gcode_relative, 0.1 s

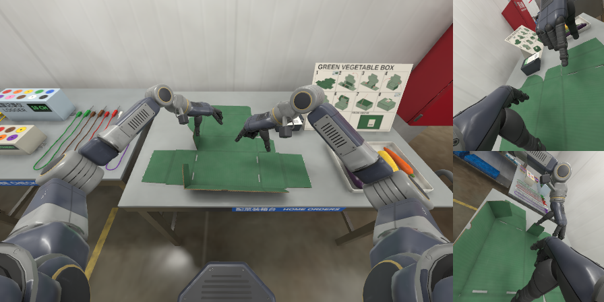R 524 -92 136, 1 1 -100, 37 93 2, 72, tips 15 -12 123, 15 105 124, 6 44 75, -10 40 69, -21 39 61. L 642 72 110, 9 -16 -98, -49 85 -18, 96, tips 15 10 124, 21 -100 126, 4 -103 125, -12 -103 122, -27 -98 105. Base. Head 0 50. Camera 114 1 590, 64 0 -77, 0 -100 0

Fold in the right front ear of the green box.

T1 G91 G1 X-16.4 Y-7.5 Z2.5 A1.2 B-0.8 C-2.8 S71.5
T2 G91 G1 X-21.9 Y-2.4 Z5.7 A1.6 B0.6 C-2.2 S89.1
T2 M100 (thumb) 0.1 -2.6 0.4
T2 M100 (ring) 0.1 1.7 0.1
